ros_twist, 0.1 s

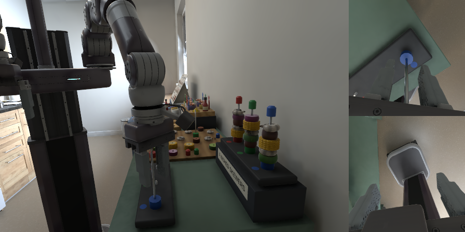R 310 -114 230, 0 0 -100, -26 -97 0, 94. L 586 144 100, 1 0 -100, 18 -98 0, 40. Base. Camera 921 -23 317, -81 55 -23, 57 82 -4

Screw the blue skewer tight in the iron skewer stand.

right_twist: {linear: {x: 0.000, y: 0.000, z: 0.000}, angular: {x: 0.00, y: 0.00, z: 0.00}}
right_gripper: {position: 0.094}
left_twist: {linear: {x: -0.006, y: -0.006, z: -0.001}, angular: {x: 0.33, y: -0.61, z: 1.76}}
left_gripper: {position: 0.040}
cmd_vel: {linear: {x: 0.000, y: 0.000}, angular: {z: 0.00}}
